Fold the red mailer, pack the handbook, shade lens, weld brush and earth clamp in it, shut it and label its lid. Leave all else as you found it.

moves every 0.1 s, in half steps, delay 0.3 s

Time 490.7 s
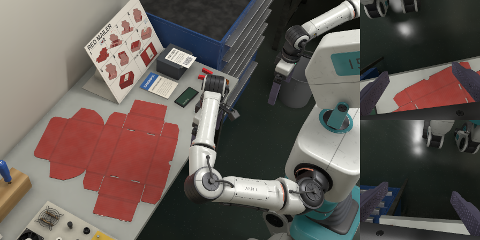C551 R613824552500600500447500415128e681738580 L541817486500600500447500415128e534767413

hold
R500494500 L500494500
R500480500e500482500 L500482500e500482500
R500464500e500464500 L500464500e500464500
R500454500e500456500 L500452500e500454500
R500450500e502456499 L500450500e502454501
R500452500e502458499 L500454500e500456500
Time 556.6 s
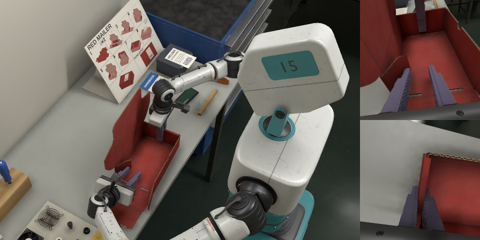C551 R505865524499600500461500408009e569802563 L481864485534549580592500461035e495803370

L469496422493498504500
L470494404490500505500
L478496402488502505500e513462448
L485498402489500503500
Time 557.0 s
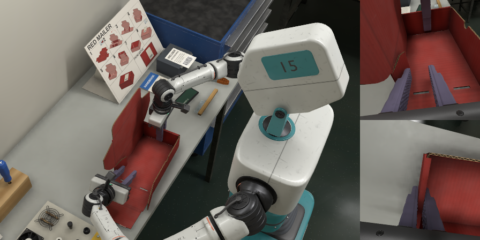C551 R504865524499600500461500408009e569802563 L477863481534550580592500461029e494803372

L495498403489500503500
L529498415488502505500
L559500432488502505500
L578500448489500503500
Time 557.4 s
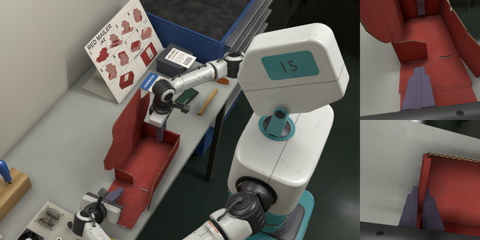C551 R505865523499600500461500408009e569802563 L472862460531558575592500462000e498795360

L587500459489500503500
L593500473491502502500
L596500486496502501500
L595502503
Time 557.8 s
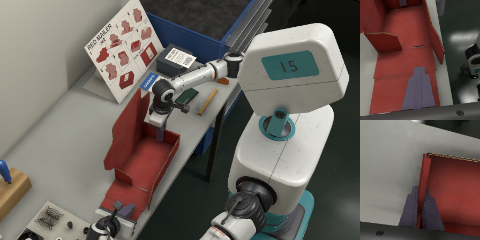C551 R505865523499600500461500408009e569802563 L485862446529565570592500462000e507789346

L589502522
L551506552
L507510571
L464506539
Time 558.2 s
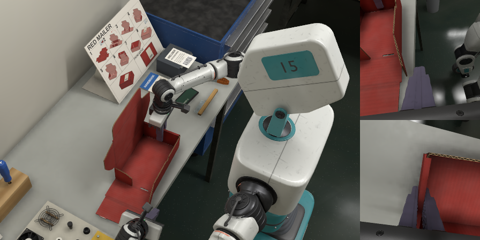C551 R505865523499600500461500408009e569802563 L506862444528568568592500461000e515784337

L438502497e483496514
L428500489e486498513
L424500509e476510526
L434502533
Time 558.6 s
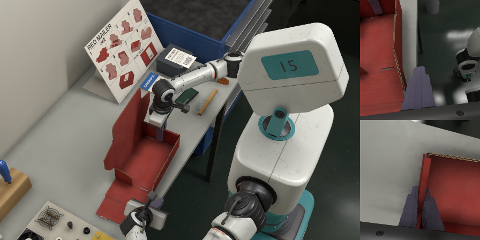C551 R505865524499600500461500408009e569802563 L505864454529568567592499461000e509788343

L446500551
L468498566499498502500
L491498574
L519500572
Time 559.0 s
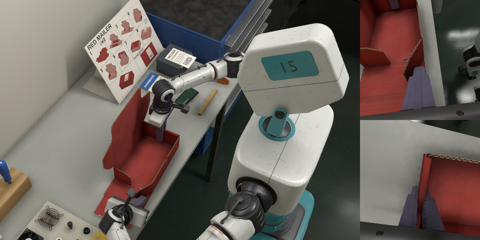C551 R504865524499600500460500408009e569802563 L491864457530568568592499461000e504789349

L538500563
L557500546
L567500528
L544498513
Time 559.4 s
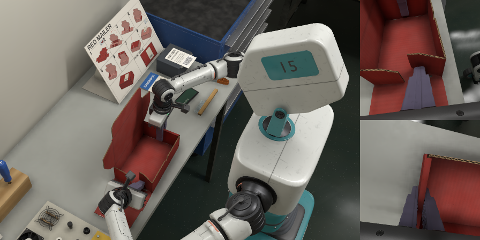C551 R505865524499600500461500408009e569802563 L491864472529568567592500461000e497793360

L515498504
hold
hold
L473498471502510509500
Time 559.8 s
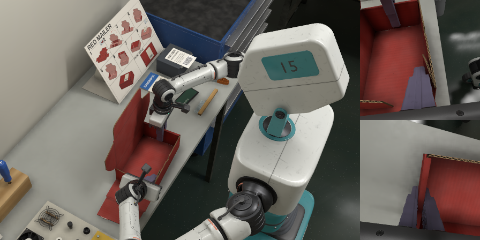C551 R505865523499600500462500407009e569802563 L501863478528568568592500462000e495793362

L444492442505522520500
R500500500 L437484432505526524500
L444476434506524523500e519478464
L448468435506524523500
L451466432505524524500
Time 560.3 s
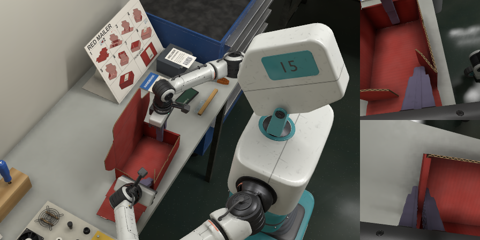C551 R505865523499600500462500408009e569802563 L495863472528569567589507454000e497792359

L456470429505524524500
L459478426506526523500
L462488422506526523500
L465496421505524524500
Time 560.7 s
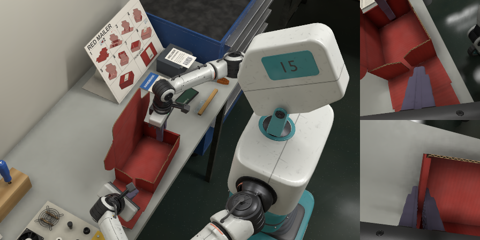C551 R505865524499600500461500408009e569802563 L484856457528571565576525440000e502788351

L466498417505524524500
R500500500498500499500 L469502422506526523500
R501500502489500503500 L480514453504526522500
R501500502479500508500 L495528488503526524500
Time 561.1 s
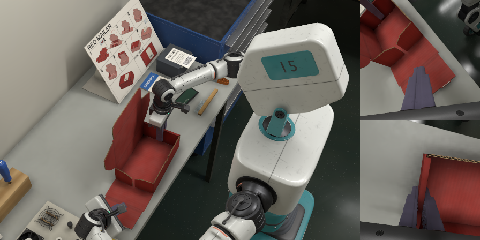C551 R505865523499600500461500408009e569802563 L475853440527573563558540429000e507785345

R503500505474500511500 L503534505503526524500
R503500503476500510500 L504534509504526522500
R500500500486500504500 L507532525508526521500
R498500499496500501500 L512530543513526520500e484512518
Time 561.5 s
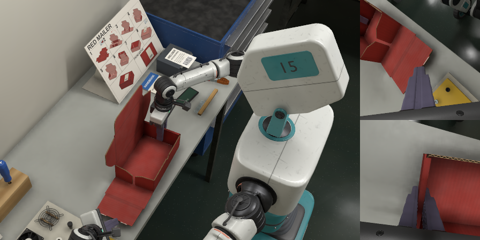C551 R505865524496600492461491408009e573803565 L471856429526575561535551422000e509785342

L516524553515526519500
L515516556517526520500
L516508561519526520500
L515502563520526518500
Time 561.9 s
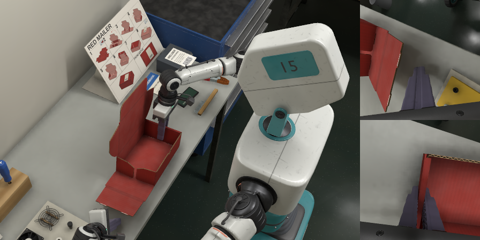C551 R505865524492598481462480410009e579804568 L473863435526575561510560421000e507788345

R501500498505500497500 L513496570516522517500
R501500498514500494500 L510492572512518516500
R499502498524500490500 L507488548507510510500
R497500495529500488500 L502482521503504505535
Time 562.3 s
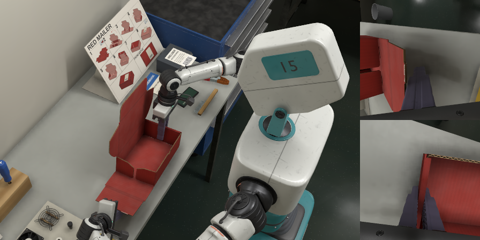C551 R505865524492598481462480410009e579804568 L476865448528570566485571431000e504792350

R499500496521500492500 L504472516494500505500
L508460523488498505540
L511456526486500506540
L512456529486500504540e480470519
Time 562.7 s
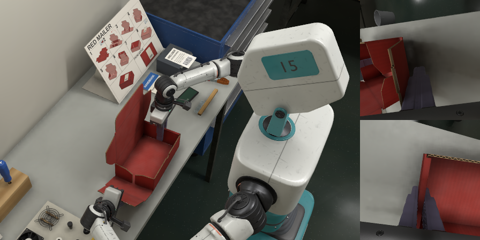C551 R505865523498600496461495408009e571802564 L478863458529568567473573437000e501795355

L516462538491500502528
L520472547
R499502496 L528486560
L533498566502502501505
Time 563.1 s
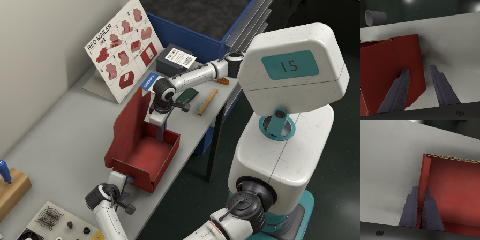C551 R505865524499600499461499408009e570802563 L480854464525576560471565430049e497789358

L523510544488502505500
L509512519474500509500
L505510510467500513500
L503512505464500515496
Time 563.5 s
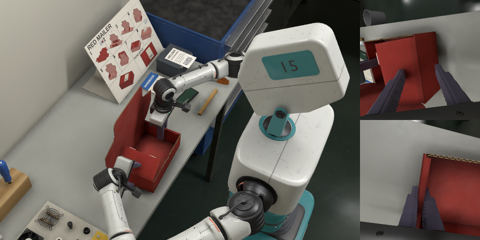C551 R505865524499600501461501408009e569802563 L484850474524578558470563428061e493789365

L501514502464500515500
L500514500465500513500
L500514500465500513500
L500516500467500513500
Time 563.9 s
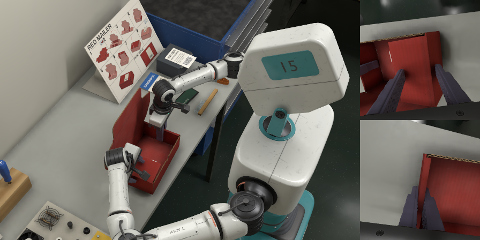C551 R505865524499600501461500408009e569802563 L485852477517590540465543417062e488784377

L500518500467500513500e494480579
L500518500469500514497e498484572
L499524498481500509500e501498548
L497536495495500503488e501514511
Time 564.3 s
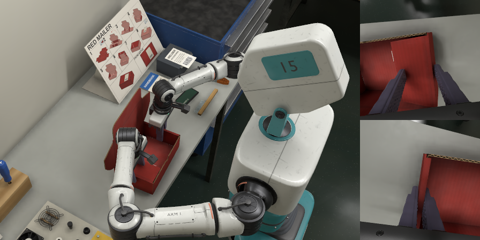C551 R505865524499600501461500408009e569802563 L485855477507599515462516409058e485779393

L497542489e500518492
L499542489501500498490
L494532484501500498490
L495524482501500498490
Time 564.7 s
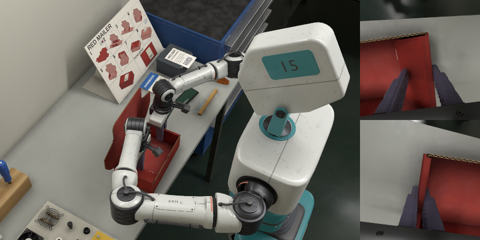C551 R505865524499600500461500408009e569802563 L485859476499600500462499408044e484778403

L495514482500500500473
L496510484
L497510489498500499490
L496512491494500500490
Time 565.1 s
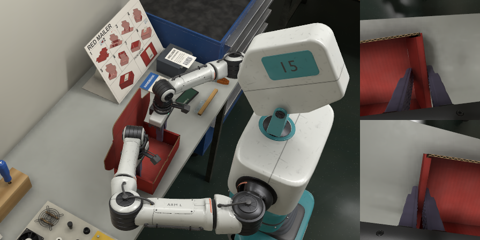C551 R505865523499600500461500408009e569802563 L484864474500600500461500408027e484780400

L498512491493500502490
L498512491493500502490
L498512493494500500491
L498512493494500500491
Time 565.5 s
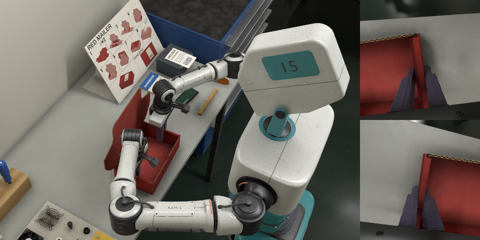C551 R505865523499600500461500408009e569802563 L483864473501600503461503408019e484780398

hold
L500512494
hold
hold
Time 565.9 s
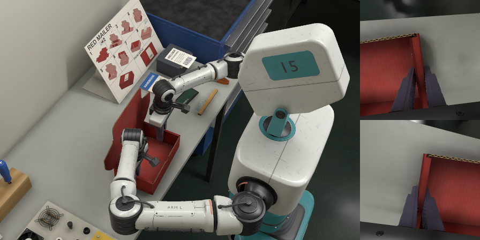C551 R505865523499600500461500408009e569802563 L483864473500600502461502408017e484780398

hold
L500504494
L500498494
L499498496496500501492
L501498498498500499493
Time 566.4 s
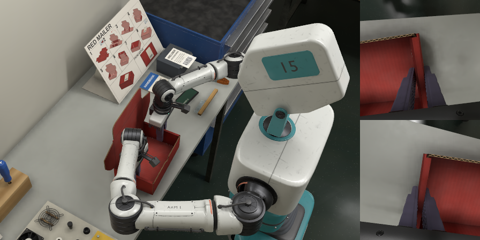C551 R505865523499600500461500408009e569802563 L483864473500600502461502408017e484780398

L501500498498500499493
hold
hold
hold
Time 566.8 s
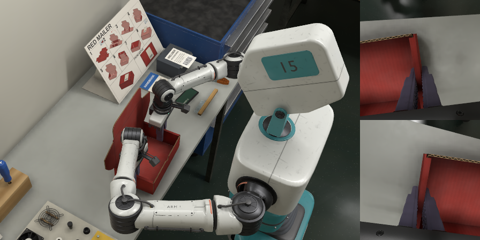C551 R505865524499600500462500408009e569802563 L483864472500600500461500408009e484780398

hold
R478500512500504500504 L477500516500502500497
R457500525500506500500 L449500531500504500500
R447500531498506499500 L439500538500506500500
R449500531500506500500e474484482 L439500538502506501500
R449502531500506500500e473482480 L441500537502506501500
